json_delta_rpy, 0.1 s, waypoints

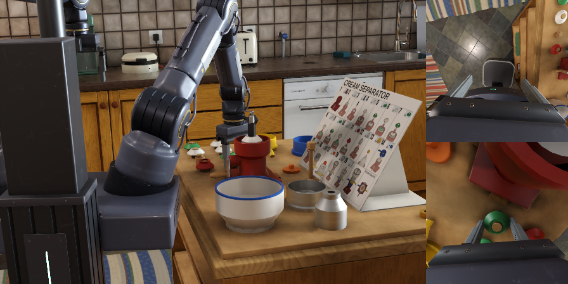R 474 -377 819, 0 0 -100, -68 73 0, 57. L 374 50 1107, 0 0 -100, 0 -100 0, 110. Base. Camera -1197 -342 1328, 97 2 -26, 1 -100 -4

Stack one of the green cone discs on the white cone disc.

{"right": {"position": {"x": -0.2, "y": 0.2, "z": 14.0}, "rotation": {"roll": -0.1, "pitch": -0.3, "yaw": 0.0}, "grip": 0.47}, "left": {"position": {"x": 0.0, "y": 0.2, "z": 0.0}, "rotation": {"roll": 0.0, "pitch": -0.1, "yaw": 0.0}}, "base": {"forward": -0.4, "left": -0.7, "turn_left": 0.1}}
